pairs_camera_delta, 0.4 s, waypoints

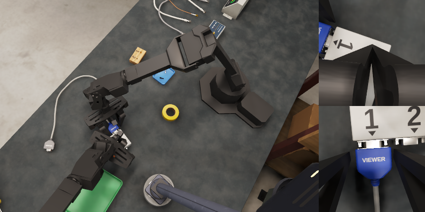R -164 77 955, 11 62 78, -78 54 -31, 46. L -123 124 920, 26 -7 96, 81 55 -18, 0. Camera 1763, 9 -37 -92

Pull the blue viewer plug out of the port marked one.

R: position x=-1 y=+0 z=-1 rotation rx=-0.3 ry=-0.3 rz=+0.4 grip=-17 | L: position x=-1 y=+1 z=-1 rotation rx=-0.5 ry=-0.1 rz=+0.1
